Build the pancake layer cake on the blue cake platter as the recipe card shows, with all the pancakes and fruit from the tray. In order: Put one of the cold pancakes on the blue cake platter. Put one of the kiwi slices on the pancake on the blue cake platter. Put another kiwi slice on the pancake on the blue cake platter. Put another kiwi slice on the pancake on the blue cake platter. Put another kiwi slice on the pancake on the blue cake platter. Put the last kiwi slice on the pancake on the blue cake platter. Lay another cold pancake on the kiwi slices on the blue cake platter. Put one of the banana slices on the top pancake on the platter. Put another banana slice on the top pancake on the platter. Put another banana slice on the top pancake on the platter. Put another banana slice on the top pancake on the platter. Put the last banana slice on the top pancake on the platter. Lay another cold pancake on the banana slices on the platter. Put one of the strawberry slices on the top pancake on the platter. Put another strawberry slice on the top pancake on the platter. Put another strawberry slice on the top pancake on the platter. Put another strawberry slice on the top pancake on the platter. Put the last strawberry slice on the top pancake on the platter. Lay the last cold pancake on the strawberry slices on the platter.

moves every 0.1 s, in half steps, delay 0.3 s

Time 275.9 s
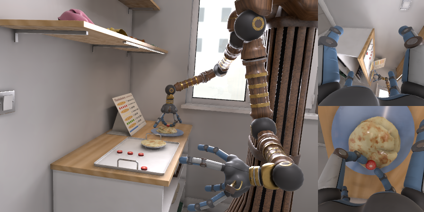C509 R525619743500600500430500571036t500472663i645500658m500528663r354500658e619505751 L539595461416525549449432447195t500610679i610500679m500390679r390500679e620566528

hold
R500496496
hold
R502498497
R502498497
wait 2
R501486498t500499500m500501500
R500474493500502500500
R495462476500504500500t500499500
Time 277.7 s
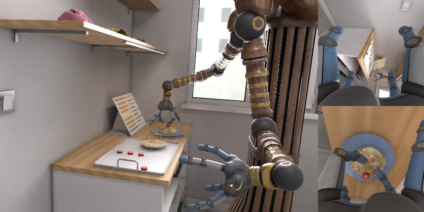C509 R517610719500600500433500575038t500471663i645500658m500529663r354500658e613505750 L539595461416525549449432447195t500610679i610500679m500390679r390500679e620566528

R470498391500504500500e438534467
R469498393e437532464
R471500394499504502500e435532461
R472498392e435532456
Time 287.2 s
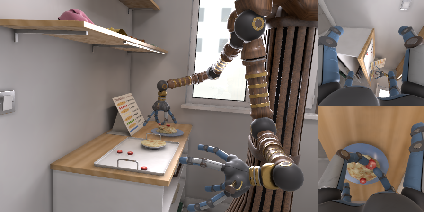C509 R509610716500600500447500585026t500477663i634500667m500524663r366500667e606511746 L539595461416525549449432447195t500610679i610500679m500390679r390500679e620566528

R508522530
R504520509
R502516501
R501514498
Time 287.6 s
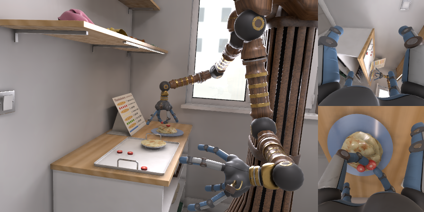C509 R514613738500600499446501584026t500478663i634500667m500524663r366500667e612509748 L540595461416525549449432447195t500610679i610500679m500390679r390500679e620566528

R500510496
R502508497r500500499
Rt500500499i503500498m500499499r497500497
R501500498t500497500i508500494m500502500r492500493
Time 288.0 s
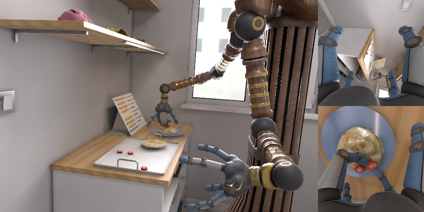C509 R514617740500600500446500584026t500478663i634500667m500524663r366500667e612511747 L539595461416525549449432447195t500610679i610500679m500390679r390500679e620566528

Rt500495500i511500491m500504500r489500492
Rm500504500r492500494
R501498498t500497500r495500496
Rt500499500
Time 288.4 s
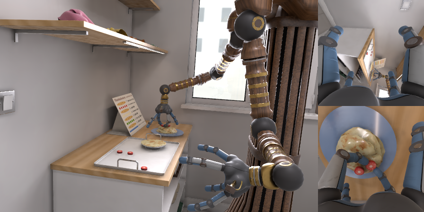C509 R514619740500600500446500584028t500476663i637500665m500524663r363500664e611511747 L539595461416525549449432447195t500610679i610500679m500390679r390500679e620566528

hold
Rr497500497
hold
hold
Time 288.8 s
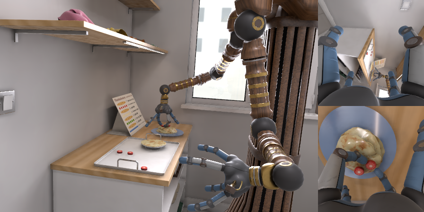C509 R514619740500600500446500584036t500472663i646500658m500528663r356500660e611511747 L539595461416525549449432447195t500610679i610500679m500390679r390500679e620566528

hold
hold
R500496496
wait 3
R502488497t500499500m500502500
R500474493500502500500
R491462479500504500500m500501500e493486508
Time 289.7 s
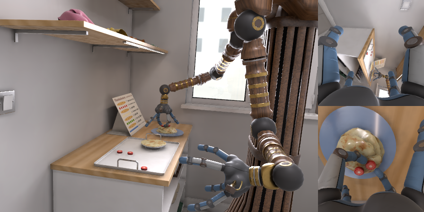C509 R514618739500600500446500584036t500472663i646500658m500528663r357500660e611511747 L539595461416525549449432447195t500610679i610500679m500390679r390500679e620566528

R483458458500506500500t500499500e483488506
R471470430500506500500e467500497
R460484408500506500500e451514486
R455494398500506500500e441522478
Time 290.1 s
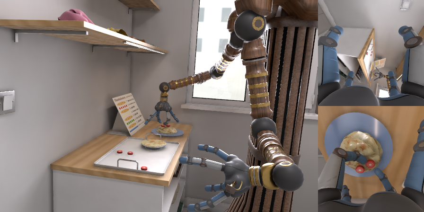C509 R513613736500600500448500585039t500471663i646500658m500529663r357500660e611510748 L540595461416525549449432447195t500610679i610500679m500390679r390500679e620566528

R454496400500506500500e436522475
R455498398500506500500e435522472
R456498399500506500500e434524467
R456498399500506500500e433522464
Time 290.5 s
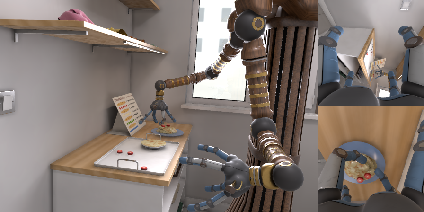C509 R503610717500600500452500588039t500470663i646500658m500529663r357500660e602512746 L539595461416525549449432447195t500610679i610500679m500390679r390500679e620566528

R455498401499506502500e432520461
R455498398499504502500e433520457
R454498400501504503500e430520453
R455498401502506501500e430516449
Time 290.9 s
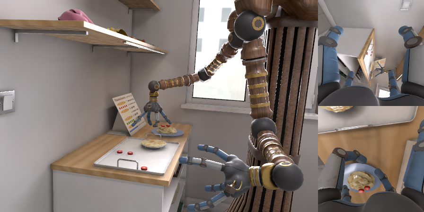C509 R495610698501600500456500590039t500470663i646500658m500529663r357500660e587516739 L539595461416525549449432447195t500610679i610500679m500390679r390500679e620566528

R456498399500506500500e430514446
R456498399499506502500e432512442
R455500401499506502500e434510439
R455498401499506502500e434506435
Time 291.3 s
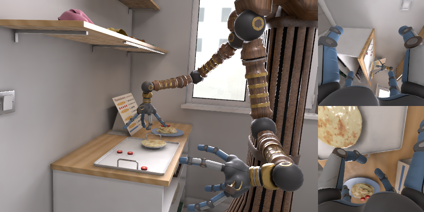C509 R483610674501600500461500592039t500470663i646500658m500529663r357500660e572520729 L539595461416525549449432447195t500610679i610500679m500390679r390500679e620566528

R455498401499506502500e433504432
R455498401501504503500e435500428
R455498401501504503500e437498425
R455498401499506502500e439494421
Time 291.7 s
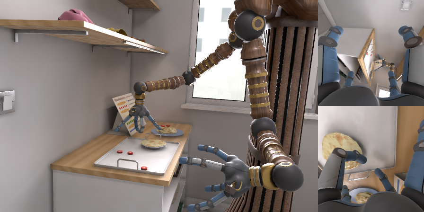C509 R472610652501600500465500594039t500470663i646500658m500529663r357500660e556522715 L539595461416525549449432447195t500610679i610500679m500390679r390500679e620566528

R456498403499506502500e444492417
R456498403499506502500e446488414
R458502404499506502500e450488409
R461520415500506504500e461494411
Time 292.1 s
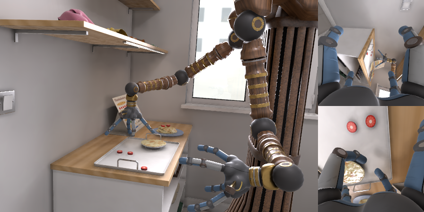C509 R462610630501600500469500595039t500470663i646500658m500529663r357500660e542522698 L539595461416525549449433447195t500610679i610500679m500390679r390500679e620566528

R469540434500504504500e474500416
R482550462499504502500e490508437
R494546487499506502500e500512463
R501530503498506503500e502510488
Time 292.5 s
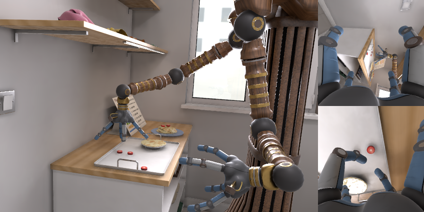C509 R453613610501600501474500596039t500470663i646500658m500529663r357500660e530519678 L539595461416525549449433447195t500610679i610500679m500390679r390500679e620566528

R501512505498504503500
R502502504
hold
hold
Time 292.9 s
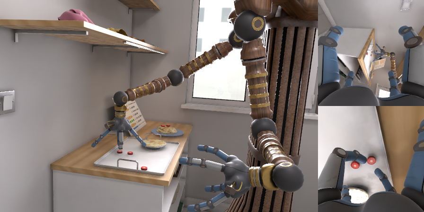C509 R451621606501600500478500597039t500470663i646500658m500529663r357500660e529521668 L539595461416525549449433447195t500610679i610500679m500390679r390500679e620566528

hold
hold
R502498504
R503500506
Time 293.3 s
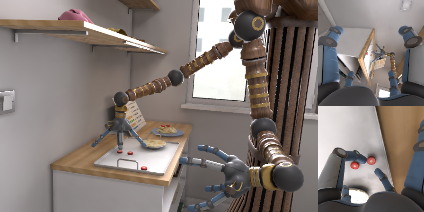C509 R451622606500600500478500598039t500470663i646500658m500529663r357500660e529521669 L539595461416525549449433447195t500610679i610500679m500390679r390500679e620566528

hold
hold
hold
R503512499
R504524500
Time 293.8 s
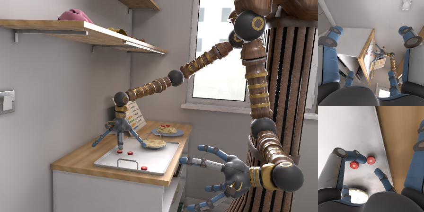C509 R451622607500600500478500598039t500470663i646500658m500529663r357500660e530521669 L539595461416525549449433447195t500610679i610500679m500390679r390500679e620566528

R504528500
R502524504
R501516503
R502510501
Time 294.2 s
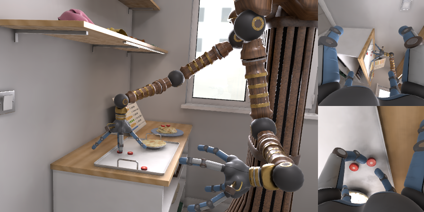C509 R451626607500600500478500598039t500470663i646500658m500529663r357500660e530522668 L539595461416525549449433447195t500610679i610500679m500390679r390500679e620566528

R502504501
R502502501
hold
hold
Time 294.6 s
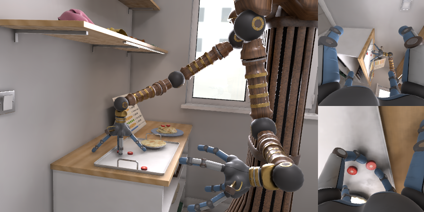C509 R451630607500600500478500597039t500470663i646500658m500529663r357500660e531524665 L539595461416525549449433447195t500610679i610500679m500390679r390500679e620566528

Rt500503500m500498500r497500498
Rt500505500m500495500
hold
Rt500504500m500495500
Rt500504500m500495500
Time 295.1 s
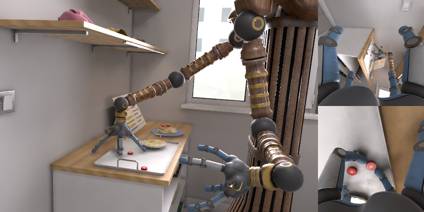C509 R451630607500600500478500598037t500472663i646500658m500529663r356500659e531524665 L539595461416525549449433447195t500610679i610500679m500390679r390500679e620566528

Rt500501499i498500502m500498499r502500502
Rt500501499i494500505m500497498r506500505
Rt500502499i493500506r507500506
Ri494500505m500497499r507500506
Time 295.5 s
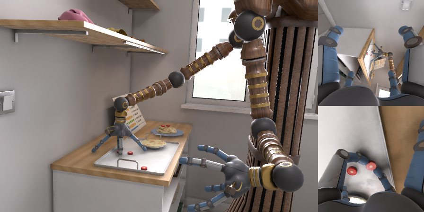C509 R451630607500600500478500598028t500477663i646500658m500524663r354500658e531524665 L539595461416525549449433447195t500610679i610500679m500390679r390500679e620566528

Ri495500504r506500504
Ri496500503
R503496502r504500503
R502492501i498500501r504500503
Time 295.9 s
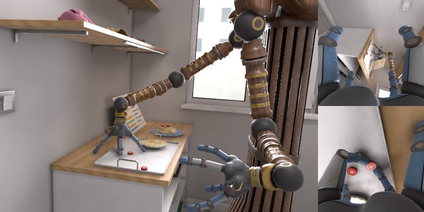C509 R451630607500600500478500598027t500477662i639500664m500524662r361500663e531524665 L539595461416525549449433447195t500610679i610500679m500390679r390500679e620566528

R502486501i498500501
R502480501
R502470501
R502464501
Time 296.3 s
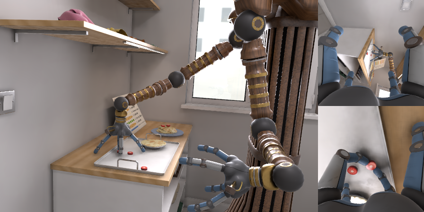C509 R451629607500600500478500598026t500477663i635500666m500523662r365500666e531524665 L539595461416525549449433447195t500610679i610500679m500390679r390500679e620566528

R501456503e490482517
R502452504
R503458502
R502468501
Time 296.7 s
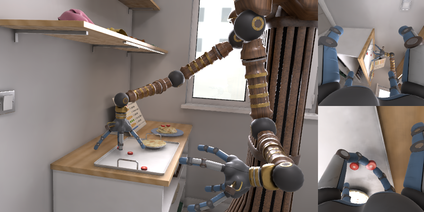C509 R451622607500600500478500598026t500477663i634500667m500523662r366500667e530523669 L539595461416525549449433447195t500610679i610500679m500390679r390500679e620566528

R502478501
R503486499
hold
hold
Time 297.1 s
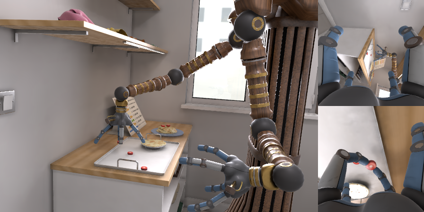C509 R451615607500600500478500598026t500477662i634500667m500523662r366500667e529520673 L539595461416525549449433447195t500610679i610500679m500390679r390500679e620566528

hold
R511488513
R519478527500498500500
R531480550e521504556
R543490570500498500500e534508573
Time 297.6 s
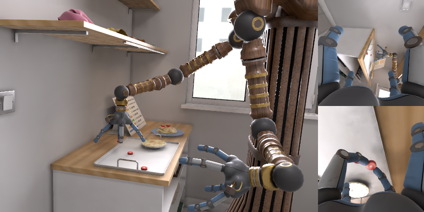C509 R451613607500600500478500598026t500477662i634500667m500523662r366500667e529519673 L539595461416525549449433447195t500610679i610500679m500390679r390500679e620566528

R553496585500498500500e546514584
R558498593501498498500e555518585
R561498595499496497500e562516581
R561500595e565512579
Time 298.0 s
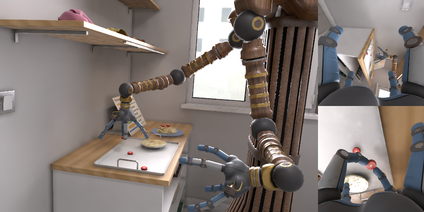C509 R456610614499600500477500597026t500477662i634500667m500523662r366500667e535521685 L539595461416525549449433447195t500610679i610500679m500390679r390500679e620566528

R560500597501498498500e566508574
R560500597501498498500e568504571
R558500596501498498500e570500567
R559500594501498498500e572498564
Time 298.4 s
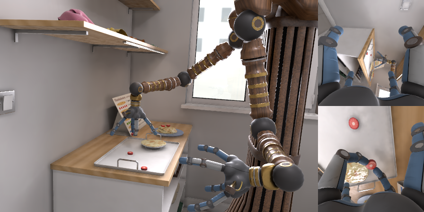C509 R470610636499600499474500597026t500477662i634500667m500523662r366500667e549525704 L539595461416525549449432447195t500610679i610500679m500390679r390500679e620566528

R561500595501498498500e573494562
R560498597501496498500e575490559
R558498596e575488554
R559500594499498497500e574484552
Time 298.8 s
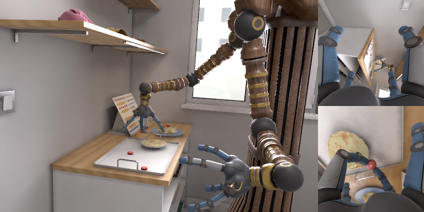C509 R483610657499600500472500596026t500477662i634500667m500523662r366500667e565525720 L539595461416525549449432447195t500610679i610500679m500390679r390500679e620566528

R559500594501498498500e574482547
R558498596501498498500e575480543
R559500594501498498500e574478540
R560500592501496498500e574474535
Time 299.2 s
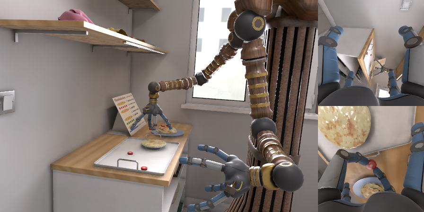C509 R494610675499600500470500596026t500477662i634500667m500523662r366500667e583523732 L539595461416525549449432447195t500610679i610500679m500390679r390500679e620566528

R560498592e574474531
R558498593e574472528
R559500591499498497500e571472525
R556502587501496498500e564472521
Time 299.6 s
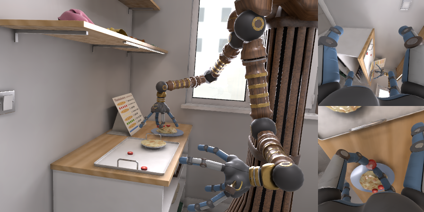C509 R508610698499600500468500595026t500477662i634500667m500523662r366500667e601518741 L539595461416525549449432447195t500610679i610500679m500390679r390500679e620566528

R546514572e550482513
R533522551500498500500
R517522526
R507520508500498500500
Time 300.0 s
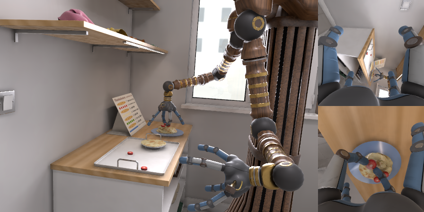C509 R521610718500600500466500594026t500477662i634500667m500523662r366500667e617512747 L539595461416525549449432447195t500610679i610500679m500390679r390500679e620566528

R503518499
R502514497
R502510497
R501506498
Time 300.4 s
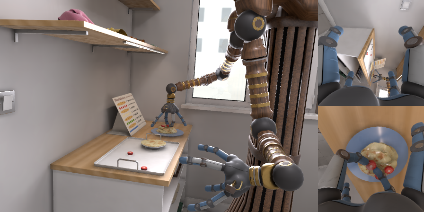C509 R525615726500600499465501594026t500477662i634500667m500523662r366500667e622512747 L539595461416525549449432447195t500610679i610500679m500390679r390500679e620566528

R501504498t500499500i503500498m500500499r497500498
Rt500497500i508500494m500503500r492500494
Rt500495500i511500491m500504500r489500491
Ri509500493m500504501
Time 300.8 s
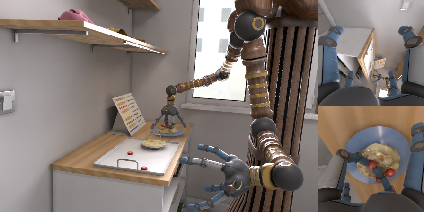C509 R526618725500600499465500593026t500477662i634500667m500523662r366500667e622514746 L539595461416525549449432447195t500610679i610500679m500390679r390500679e620566528

hold
hold
hold
hold
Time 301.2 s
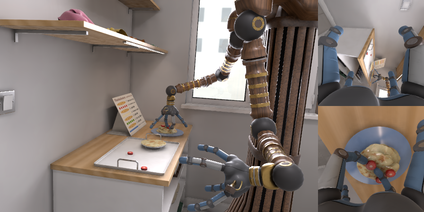C509 R526619725500600499465500594034t500473663i644500659m500527663r356500659e622514746 L539595461416525549449432447195t500610679i610500679m500390679r390500679e620566528

hold
hold
hold
R500498496
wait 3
R502486497500502500500t500498500m500502500
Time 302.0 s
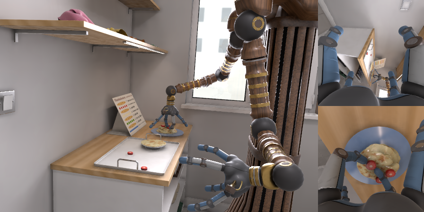C509 R525619725500600500465500594036t500472663i646500658m500528663r355500658e622514746 L539595461416525549449432447195t500610679i610500679m500390679r390500679e620566528

R500474493
R491462479502504501500
R483458461500506500500e477494503
R470468432500506500500e456506496
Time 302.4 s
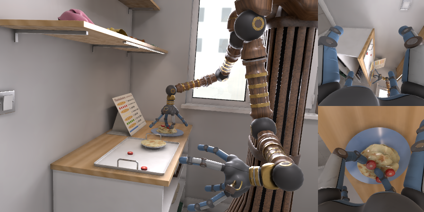C509 R525617725500600499465500594038t500471663i646500658m500529663r355500658e622514746 L539595461416525549449432447195t500610679i610500679m500390679r390500679e620566528

R458484409501506498500e439520486
R453494397500508500500e431532476
R453496397500508500500e431534472
R455498398500506500500e429534467
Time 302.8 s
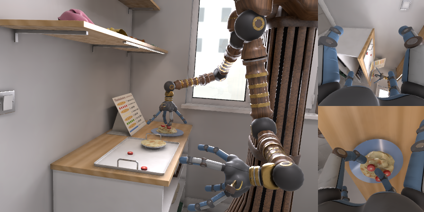C509 R520610714500600500469500595039t500470663i646500658m500530663r354500657e618513746 L540595461416525549449432447195t500610679i610500679m500390679r390500679e620566528

R456498399500504500500e427532463
R456498399499506502500e427530458
R455500398501506503500e426528456
R454500400501506503500e425526450
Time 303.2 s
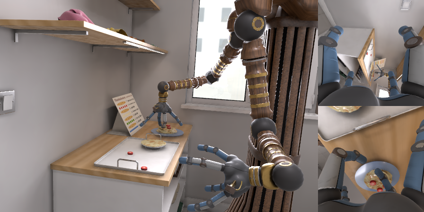C509 R509610692500600500475500597039t500470663i646500658m500530663r354500657e602520740 L539595461416525549449432447195t500610679i610500679m500390679r390500679e620566528

R455498401500506500500e425526446
R454498400500506500500e424522443
R455498398499506502500e426518439
R454498400499506502500e430514437
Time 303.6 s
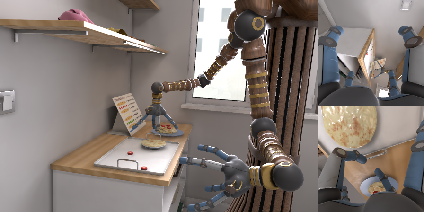C509 R499610670500600500479500598039t500470663i646500658m500530663r354500657e586526731 L539595461416525549449432447195t500610679i610500679m500390679r390500679e620566528

R455498401499506502500e429512434
R455498401501506503500e430508433
R455498401501506503500e432504429
R455498401499506502500e434498426
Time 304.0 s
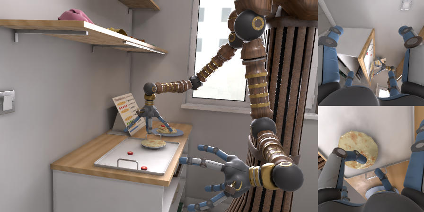C509 R488610648501600500484500599039t500470663i646500658m500530663r354500657e569530717 L539595461416525549449432447195t500610679i610500679m500390679r390500679e620566528

R455498401498506503500e436494422
R455500401498506503500e437492420
R456504403499506502500e441490418
R461520415499506502500e454494419
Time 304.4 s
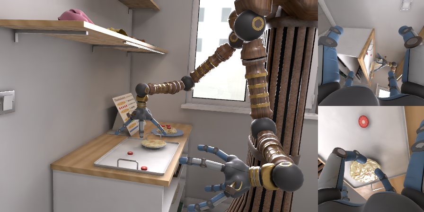C509 R478610626501600501489500599039t500470663i646500658m500530663r354500658e553531701 L539595461416525549449433447195t500610679i610500679m500390679r390500679e620566528

R467538433498506503500e470498428
R481550461500504504500e487506451
R491546488500506504500e500510472
R499530502498506503500
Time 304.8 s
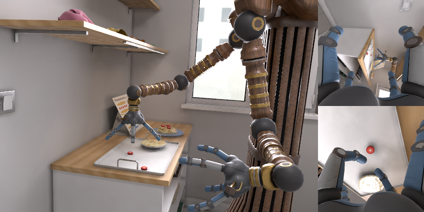C509 R470612608502600501494500600039t500470663i646500658m500530663r354500658e540529683 L539595461416525549449433447195t500610679i610500679m500390679r390500679e620566528

R502512504
hold
hold
hold
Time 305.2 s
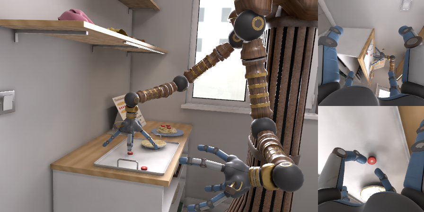C509 R467622602500600500498500600040t500470663i646500658m500530663r354500658e539530675 L539595461416525549449433447195t500610679i610500679m500390679r390500679e620566528

R501498503
hold
R501498505
R501498505
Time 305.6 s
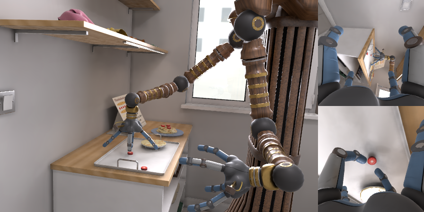C509 R467622602500600500498500600040t500470663i646500658m500530663r354500658e539531675 L539595461416525549449433447195t500610679i610500679m500390679r390500679e620566528

hold
R502498501500502500500
hold
R502500501
R502512504
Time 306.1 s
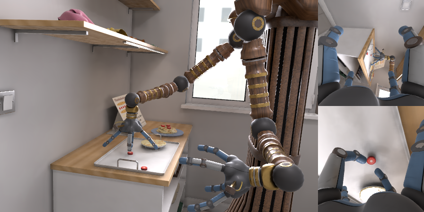C509 R467622603500600500498500600040t500470663i646500658m500530663r354500658e539531675 L539595461416525549449433447195t500610679i610500679m500390679r390500679e620566528

R502526504
R503530502
R502524501
R502518501
